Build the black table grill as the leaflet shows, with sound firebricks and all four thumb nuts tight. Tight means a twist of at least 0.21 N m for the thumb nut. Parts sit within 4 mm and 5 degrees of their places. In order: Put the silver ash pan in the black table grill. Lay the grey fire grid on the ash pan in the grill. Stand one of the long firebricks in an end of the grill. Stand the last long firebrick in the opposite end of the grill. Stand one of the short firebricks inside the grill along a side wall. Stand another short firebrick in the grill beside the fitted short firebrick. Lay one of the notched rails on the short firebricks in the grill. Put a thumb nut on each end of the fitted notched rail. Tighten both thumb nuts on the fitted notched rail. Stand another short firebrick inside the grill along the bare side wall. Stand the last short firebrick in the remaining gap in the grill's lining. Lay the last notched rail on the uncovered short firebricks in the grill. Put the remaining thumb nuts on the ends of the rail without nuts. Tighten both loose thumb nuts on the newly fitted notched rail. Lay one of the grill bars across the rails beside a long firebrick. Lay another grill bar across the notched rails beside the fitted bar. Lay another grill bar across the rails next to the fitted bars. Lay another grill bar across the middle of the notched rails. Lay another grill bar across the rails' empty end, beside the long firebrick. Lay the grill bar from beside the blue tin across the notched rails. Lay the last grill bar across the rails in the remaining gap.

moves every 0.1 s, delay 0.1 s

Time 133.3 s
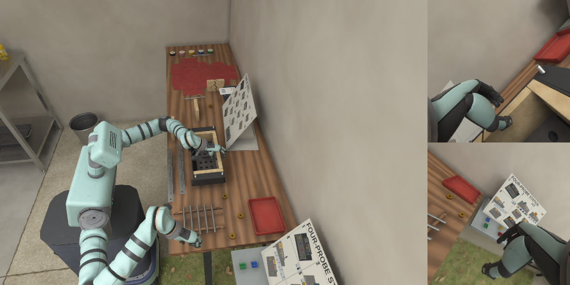C546 R481745354500600500598500478031t513509604i513569605m505537562e412723304 L510761475530595504406530487028t512481604i517440605m504440606e434751529

L499478501498500514500
L498484500499500509500
hold
L499498501
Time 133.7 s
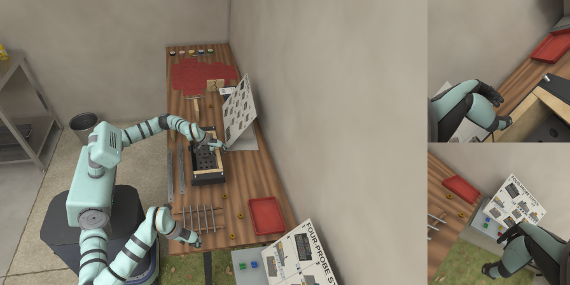C546 R482745354500600500598500478031t513509604i513569605m505537562e412723304 L509754475516599502402516487028t512481604i517440605m504440606e436743525

hold
hold
Rt500498500i501503500m500500503
Rt500492501i503509501m499503519
Rt500485500i504513500m499523536
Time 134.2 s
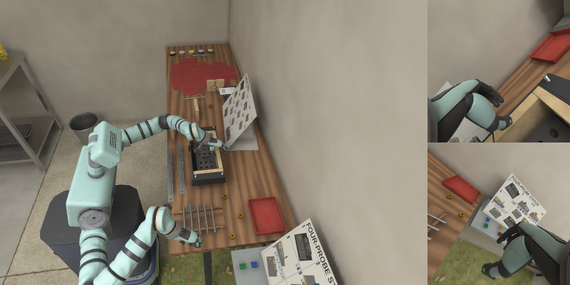C546 R482745354500600500598500478032t513509604i513570606m505536564e412723304 L509754475516599502402516487028t512481604i517440605m504440606e436743525

Rt500483499i505517499m499544539
Rt500487498i505512498m501548525
Rm502533508
Rm501517500
